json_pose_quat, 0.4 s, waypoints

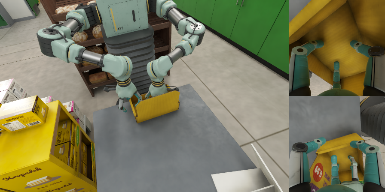R 523 -123 85, -2 -2 -100, -68 73 0, 64, tips 0 -40 147, 30 31 146, -35 11 146. L 518 36 17, -1 0 -100, 100 -2 -1, 76, tips 0 46 147, 39 -23 146, -40 -24 146. Base. Camera 1012 -132 640, -67 13 -73, 29 95 -10
{"right": {"position": [0.523, -0.123, 0.085], "rotation": [0.014, 0.367, -0.930, 0.005], "gripper": 0.064, "thumb": [0.000, -0.040, 0.147], "index": [0.030, 0.031, 0.146], "middle": [-0.035, 0.011, 0.146]}, "left": {"position": [0.518, 0.036, 0.017], "rotation": [0.002, -0.713, -0.701, 0.003], "gripper": 0.076, "thumb": [0.000, 0.046, 0.147], "index": [0.039, -0.023, 0.146], "middle": [-0.040, -0.024, 0.146]}, "base": [0.000, 0.000, 0.000]}

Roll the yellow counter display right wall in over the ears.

{"right": {"position": [0.522, -0.126, 0.096], "rotation": [0.001, 0.214, -0.977, -0.017], "index": [0.034, 0.021, 0.147], "middle": [-0.035, 0.019, 0.147]}, "left": {"position": [0.519, 0.038, 0.001], "rotation": [0.002, -0.710, -0.704, 0.000], "gripper": 0.077, "index": [0.041, -0.023, 0.148], "middle": [-0.040, -0.017, 0.147]}}
